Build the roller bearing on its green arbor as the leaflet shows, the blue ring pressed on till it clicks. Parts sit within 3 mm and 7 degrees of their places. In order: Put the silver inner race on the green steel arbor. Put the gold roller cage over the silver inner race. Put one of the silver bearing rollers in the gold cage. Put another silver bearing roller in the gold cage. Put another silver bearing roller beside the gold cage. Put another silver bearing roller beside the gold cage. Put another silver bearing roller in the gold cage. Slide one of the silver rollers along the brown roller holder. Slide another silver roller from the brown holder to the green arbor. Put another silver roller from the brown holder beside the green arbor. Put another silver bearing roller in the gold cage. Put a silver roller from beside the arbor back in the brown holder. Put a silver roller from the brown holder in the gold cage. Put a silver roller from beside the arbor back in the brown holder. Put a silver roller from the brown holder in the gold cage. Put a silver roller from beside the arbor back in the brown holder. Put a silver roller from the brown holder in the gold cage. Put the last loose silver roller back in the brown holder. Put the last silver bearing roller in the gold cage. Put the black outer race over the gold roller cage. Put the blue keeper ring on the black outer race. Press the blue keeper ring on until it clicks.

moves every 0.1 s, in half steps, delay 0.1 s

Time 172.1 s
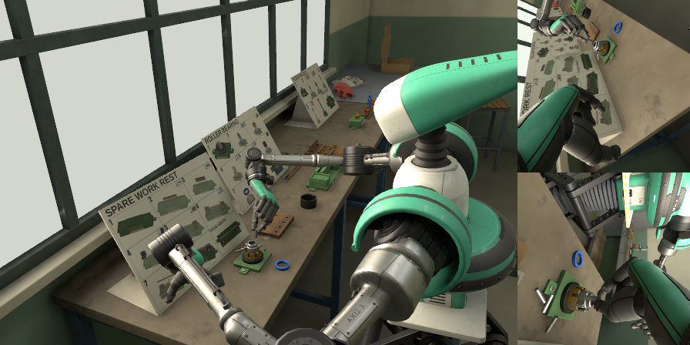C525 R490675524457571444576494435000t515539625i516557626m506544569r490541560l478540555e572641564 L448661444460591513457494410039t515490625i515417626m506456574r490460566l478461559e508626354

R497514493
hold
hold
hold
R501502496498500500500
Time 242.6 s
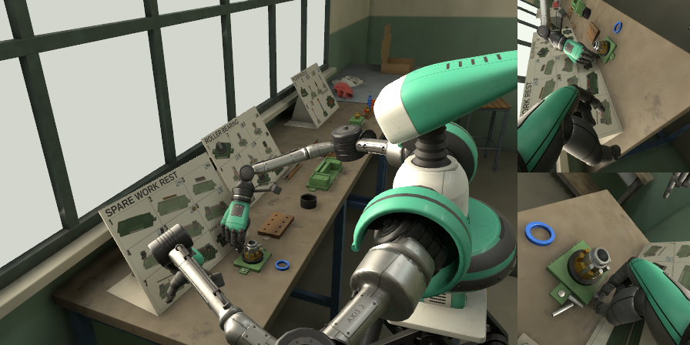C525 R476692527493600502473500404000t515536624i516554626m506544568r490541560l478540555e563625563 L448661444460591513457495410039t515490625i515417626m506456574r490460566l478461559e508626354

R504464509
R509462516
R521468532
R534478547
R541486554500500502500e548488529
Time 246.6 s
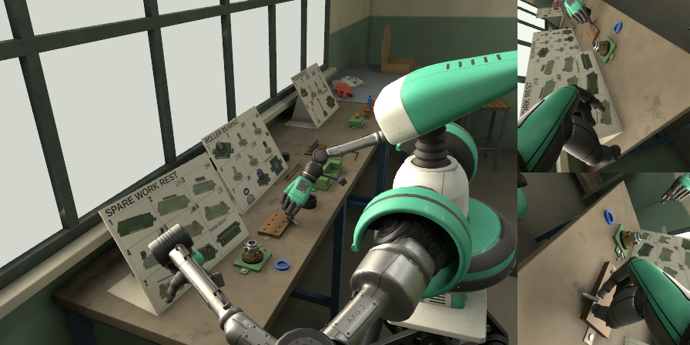C525 R518690565461590518459500409006t516531624i516560625m506544568r490541560l478540555e623618577 L448661444460591513457495410039t515490625i515417626m506456574r490460566l478461559e508626354

Rt500502500i500502500r500500502
Rt500502500
Rt500502500i500498500m500500505r500499505l501499504
Rt500505499i500496499m500500503r500499503l501499503
Ri500496499m500500499r499500500l500499500
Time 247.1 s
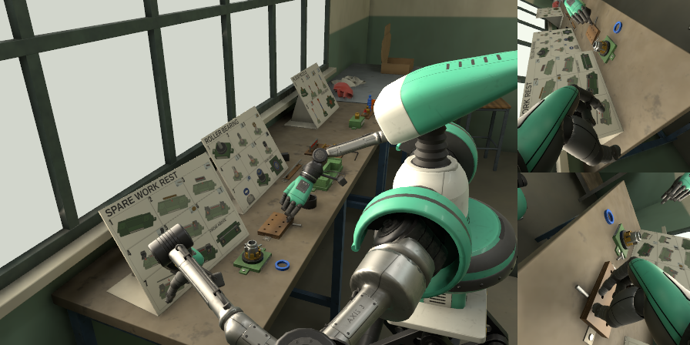C525 R518689565461590518459500409003t515534624i516560625m506544573r491540565l479539559e623618577 L448661444460591513457495410039t515490625i515417626m506456574r490460566l478461559e508626354

Rt500499500i499500500m500500501r499500501l500500501
Rt500498500i500502501
hold
Rt500499500
R500498500
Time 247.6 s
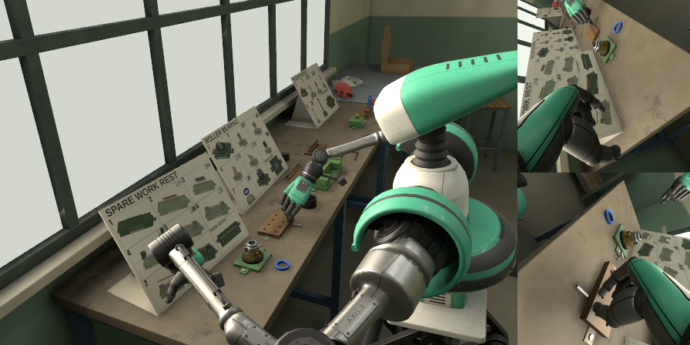C525 R517689565461590518459500409003t515534624i516560625m506544574r490540566l479539560e623618577 L448661444460591513457495410039t515490625i515417626m506456574r490460566l478461559e508626354

R500490500
R500482500498500498500
R504482499492498486500
R507488497488496477500
R507492497485496473500
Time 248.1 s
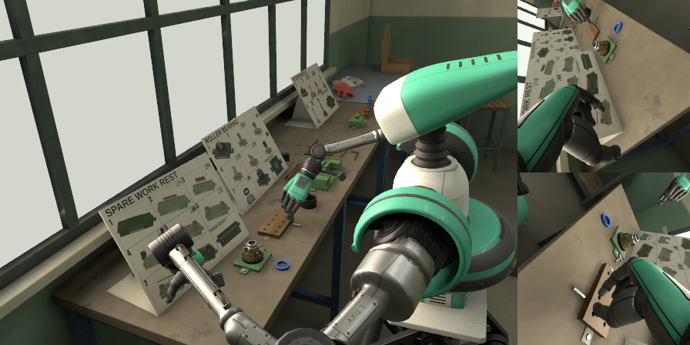C525 R519687564469594513460499408004t515533624i516560625m506544574r490540566l479539560e621618577 L448661444460591513457495410039t515490625i515417626m506456574r490460566l478461559e508626354

R508494499483496470500
R508496499483494470500
R509496497485494471500
R507496497486496475500e463498503
R504496499489498480500
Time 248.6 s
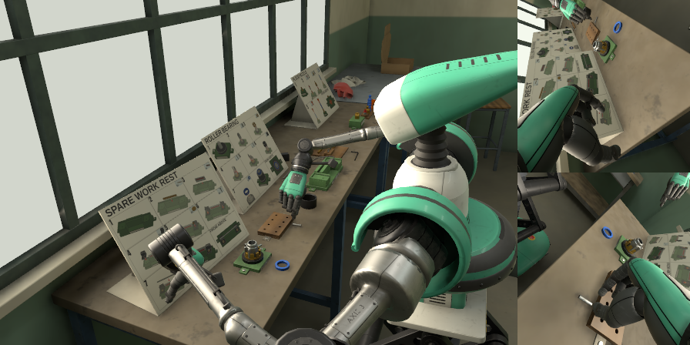C525 R521686563491600499463495407004t515533624i516560625m506544574r490540566l479539560e612620578 L448661444460591513457494410039t515490625i515417626m506456574r490460566l478461559e508626354

hold
R502500498499500496500
hold
hold
hold
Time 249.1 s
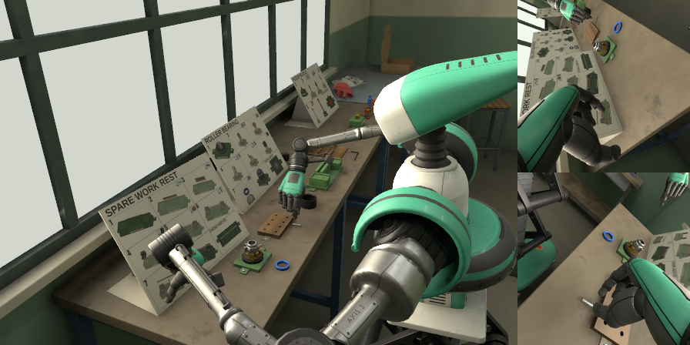C525 R522686563498600495463495407004t515533624i516560625m506544574r490540566l479539560e608619579 L448661444460591513457495410039t515490625i515417626m506456574r490460566l478461559e508626354

Rt500495501i499507501
Rt499483503i498518503
Rt500467502i499528502
Rt500465499i499528499
Rt501475497i501525496
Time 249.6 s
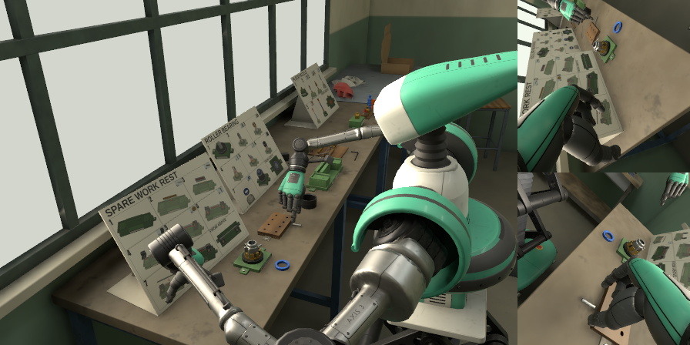C525 R522686563498600495463495407049t515503627i514589628m506544574r490540566l479539560e608619579 L448661444460591513457495410039t515490625i515417626m506456574r490460566l478461559e508626354

Rt500485496i501516496
Ri501509497
hold
hold
Rt500506502i500494502
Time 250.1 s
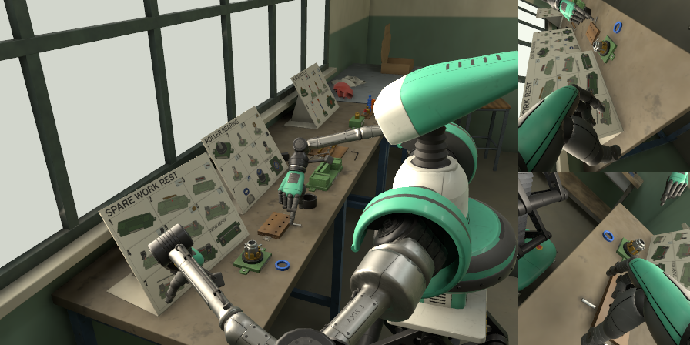C525 R522686563498600495463495407072t515488623i515605623m506544574r490540566l479539560e609619579 L448661444460591513457495410039t515490625i515417626m506456574r490460566l478461559e508626354

Rt500512502i500486502
R500502500t501515500i500483496
R500506500i500488494
R500506500t500508493i500490486
R500506500t500510487i501489486
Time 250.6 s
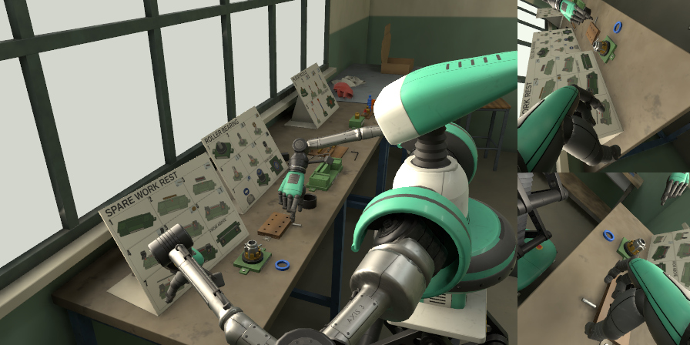C525 R522686563498600495463495407046t516504623i515585620m506544574r490540566l479539560e608619579 L448661444460591513457495410039t515490625i515417626m506456574r490460566l478461559e508626354

R500508500t500510484i501490490
R500510500t501510489i501490497
R500510500t501512495i501490500
R500508498t501510498
R500510498t501510499i501494499
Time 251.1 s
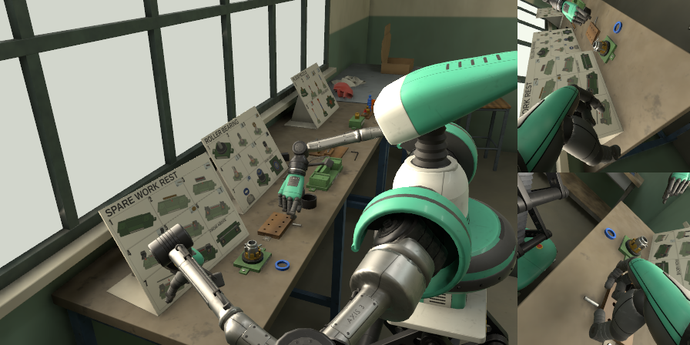C525 R522689563498600495463495407019t517522607i517568608m506544574r490540566l479539560e608620578 L448661444460591513457495410039t515490625i515417626m506456574r490460566l478461559e508626354

R502512500
R502512500t500505500i500498500
R500512500t500499499i501494498m500500499r500500499l500500499
R500510500t500497500i500499500m500500501r501500500l500499500
R500506500t501500500i500499500m500500501
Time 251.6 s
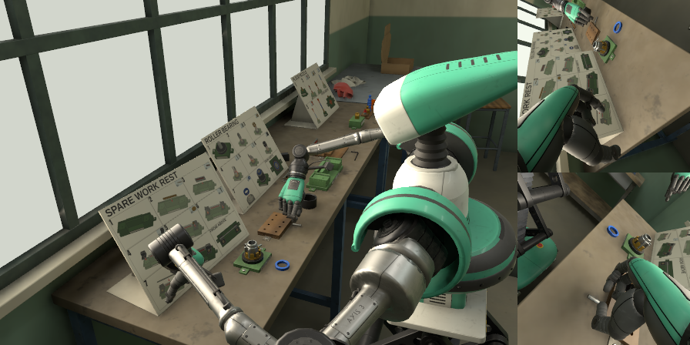C525 R522692563498600495463495407008t517529606i518561607m506544574r490540566l479539559e607621578 L448661444460591513457495410039t515490625i515417626m506456574r490460566l478461559e508626354

R500502500t501509497i501493497m500500498r500500498l501500499
Rt500501500i500501500m499500500r499500500l501500500
R500500500t499500501
Ri499505502m500500501r500500501l500500501
hold
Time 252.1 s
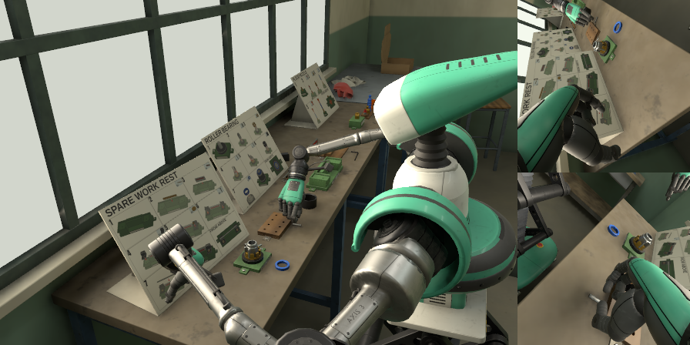C525 R522693563498600495463495407007t517531606i518562607m506543574r490540566l479539559e607621578 L448661444460591513457495410039t515490625i515417626m506456574r490460566l478461559e508626354

hold
R500510500
R500520500
R500522498
R500518498
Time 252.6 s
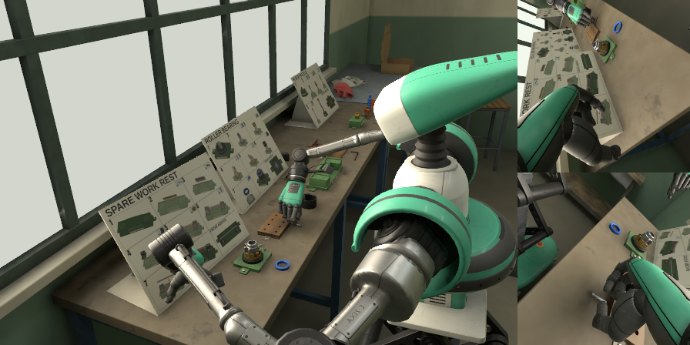C525 R522695563498600495463495407007t517531607i518563608m506544574r490540566l479539560e607622578 L448661444460591513457495410039t515490625i515417626m506456574r490460566l478461559e508626354

R500512500
hold
hold
hold
hold
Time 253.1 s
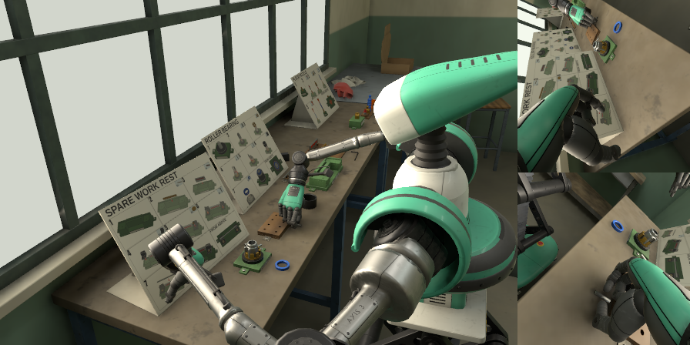C525 R522698563498600495463495407007t517531607i518563608m506544574r490540566l479539560e606623578 L448661444460591513457495410039t515490625i515417626m506456574r490460566l478461559e508626354

R500500500
R500502500
R500504500
hold
hold
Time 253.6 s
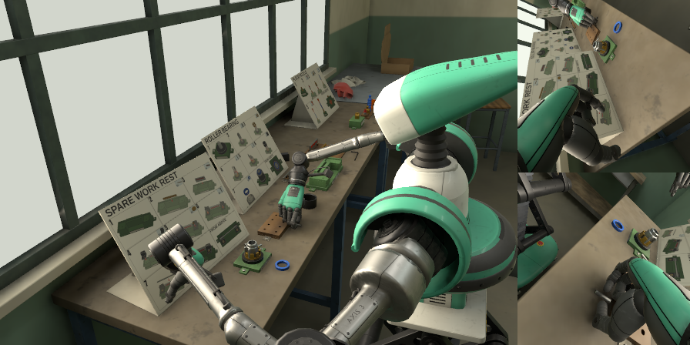C525 R522698563498600495463495407007t517531607i518563608m506544574r490540566l479539560e606623578 L448661444460591513457495410039t515490625i515417626m506456574r490460566l478461559e508626354

hold
Rt500505500i500495500
hold
Ri501495500
Ri501495500
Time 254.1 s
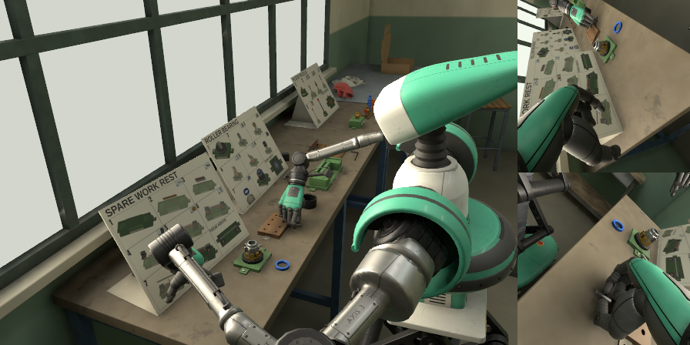C525 R522698563498600495463495407001t517535607i518559608m506543574r490540566l479539560e606623578 L448661444460591513457495410039t515490625i515417626m506456574r490460566l478461559e508626354

Rt500501500i500495500
Rt500501500i500495500
Rt500503500i500499500
R500502500t501500499i501498499
Rt501502497i501496497m500500497r500500497l500500498
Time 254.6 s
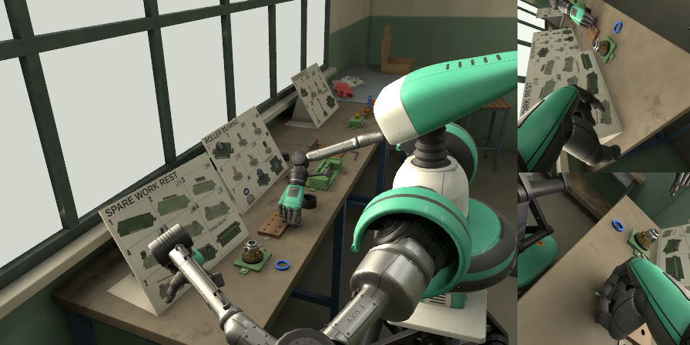C525 R522698563498600495463495407000t517537607i519554608m506543574r490540566l479539560e606623578 L448661444460591513457495410039t515490625i515417626m506456574r490460566l478461559e508626354

R500504498l501500497
Rt500503498i500496498m500500497r500500497
R500502500t500504499m500500497r500500497l501501497
Rm500500497r500500497
R500504500t500503500m500500497r500500497l500500498
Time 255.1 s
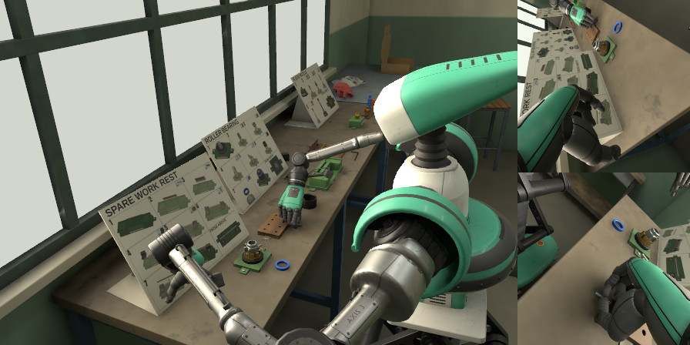C525 R522699563498600495463495407000t517536605i519553607m506544569r490540562l479539556e606623578 L448661444460591513457495410039t515490625i515417626m506456574r490460566l478461559e508626354

Rm500500497r500501497l500500498
R502502500
Rm500501498l500501498
hold
Rm500501499r499501499l500501499
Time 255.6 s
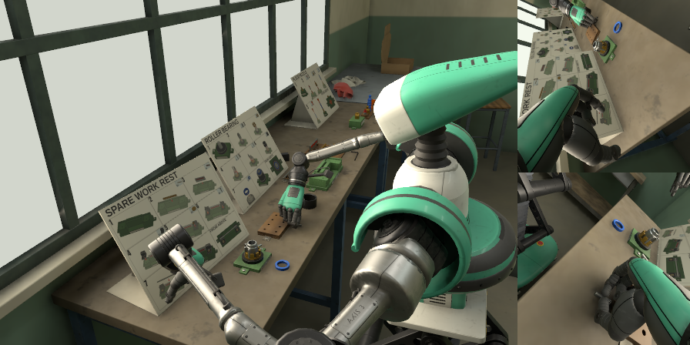C525 R522698563498600495463495407000t517537606i519553608m506544565r490541558l479540553e606623578 L448661444460591513457495410039t515490625i515417626m506456574r490460566l478461559e508626354

hold
hold
hold
R500498500
R500494500
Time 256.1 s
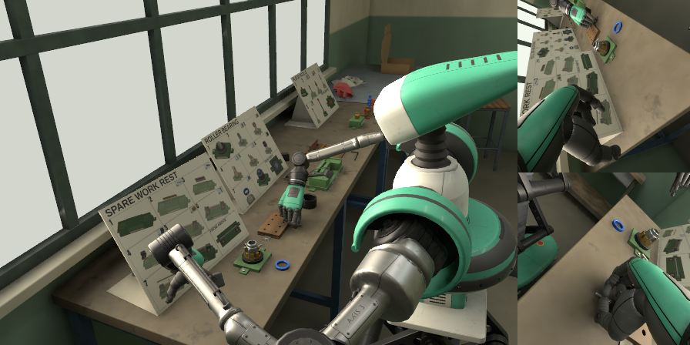C525 R522698563498600495463495407000t517537606i519553608m507545565r490542557l478541552e606623578 L448661444460591513457495410039t515490625i515417626m506456574r490460566l478461559e508626354

R500488500
R500482500
R500480500
R500482500
R500488500
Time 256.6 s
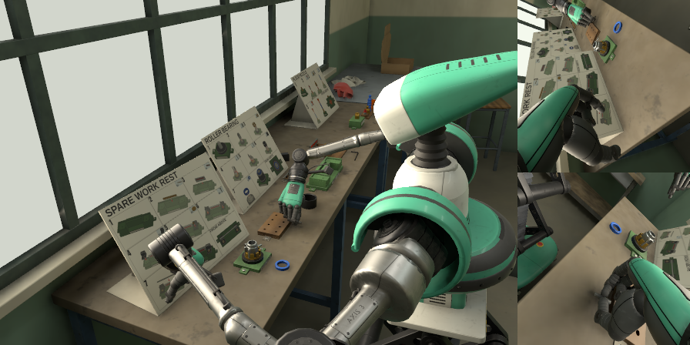C525 R522694563498600495463495407000t517537606i519553608m507545565r490542557l478541552e607622578 L448661444460591513457495410039t515490625i515417626m506456574r490460566l478461559e508626354

hold
hold
hold
R491496503499504496500
R480494507497508493500
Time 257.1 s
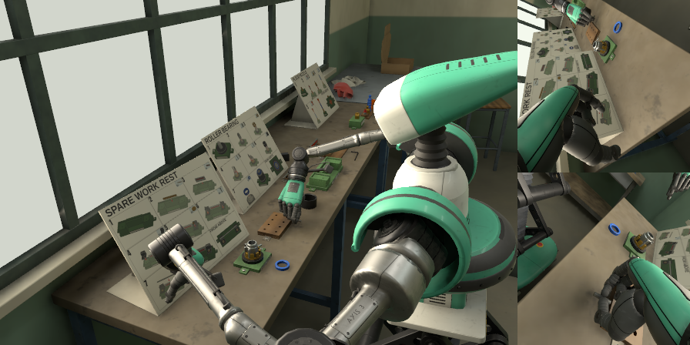C525 R521694563499600495462495408000t517537606i519553608m507545565r490542557l478541552e606622578 L448661444460591513457495410039t515490625i515417626m506456574r490460566l478461559e508626354

R474494508496510491500
R474498508497508491500
R478502508499504496500
R484506507
hold
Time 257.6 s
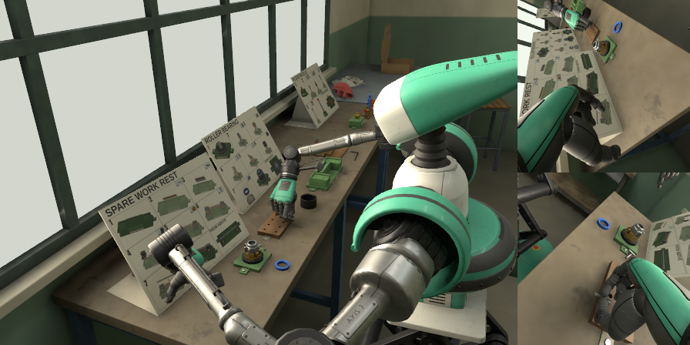C525 R516694565504600492457495410000t517537606i519553608m507545565r490542557l478541552e599623578 L448661444460591513457495410039t515490625i515417626m506456574r490460566l478461559e508626354

R500502500
hold
hold
R500500500
hold
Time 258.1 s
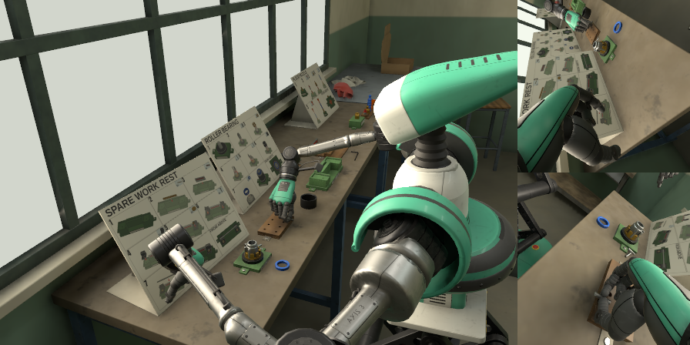C525 R516694565504600492457495410000t517537606i519553608m507545565r490542557l478541552e599624578 L448661444460591513457495410039t515490625i515417626m506456574r490460566l478461559e508626354

hold
hold
R502500498
R502502498
hold
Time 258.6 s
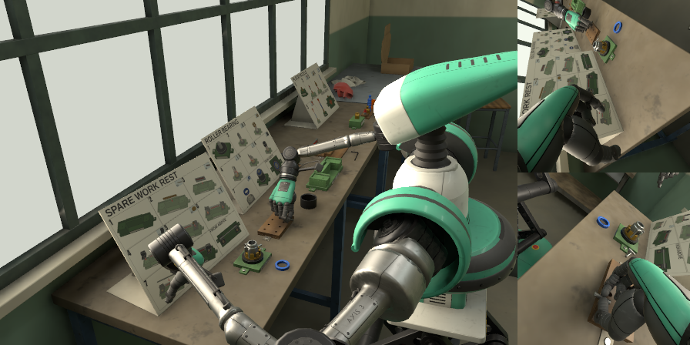C525 R516694565504600492457495410000t517537606i519553608m507545565r490542557l478541552e599624578 L448661444460591513457495410039t515490625i515417626m506456574r490460566l478461559e508626354

hold
hold
hold
hold
hold
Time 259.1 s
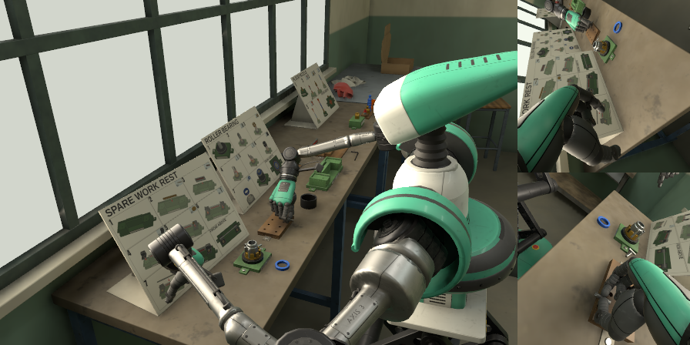C525 R516694565504600492457495410000t517537606i519553608m507545565r490542557l478541552e599624578 L448661444460591513457495410039t515490625i515417626m506456574r490460566l478461559e508626354

hold
R502500500
hold
Ri501497498
Rt500501500i500499500
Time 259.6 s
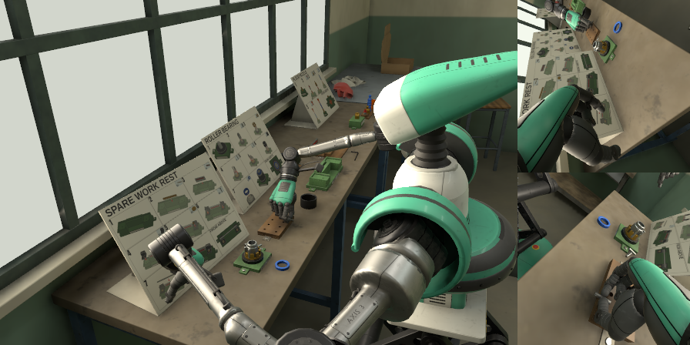C525 R516694565504600492457495410000t517537606i519553608m507545565r490542557l478541552e599624578 L448661444460591513457495410039t515490625i515417626m506456574r490460566l478461559e508626354

Rt500499500i500501500
Rt500498500
Rt500497500i500502500
Rt500497500i499503500
Rt500495501i499507500m500500501r500500501l500500501
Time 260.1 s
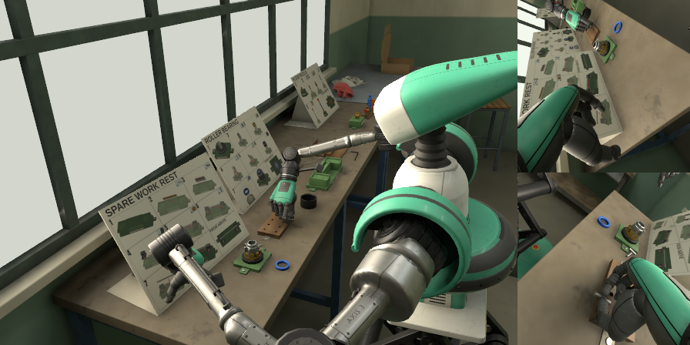C525 R516695565504600492457495410002t517534606i519556608m507545565r490542557l478541552e599624578 L448661444460591513457495410039t515490625i515417626m506456574r490460566l478461559e508626354

Rt500498500m500500502r500498503
Rm500497505r500499506l501497503
Ri500502500m500499507l501497504
Rm500500506r500500504
hold
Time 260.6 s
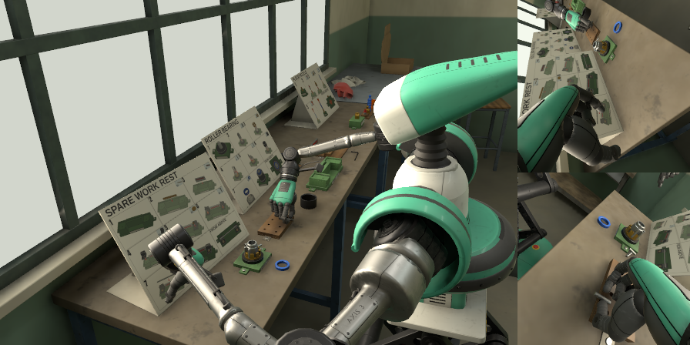C525 R516694565504600492457495410006t517532606i518562608m507543571r490540563l479538556e599624578 L448661444460591513457495410039t515490625i515417626m506456574r490460566l478461559e508626354

Rm500500502r500500502l501500502
R500498500
R500494500
R500486500l500501501
R500478500
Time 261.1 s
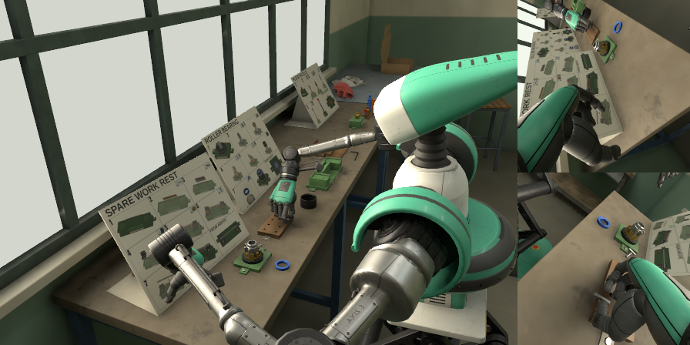C525 R516693565504600492457495410006t517532606i518562608m507543574r490540566l479538559e600623578 L448661444460591513457495410039t515490625i515417626m506456574r490460566l478461559e508626354

R500468500
R502460500
R500460500
R500466498
R500482498
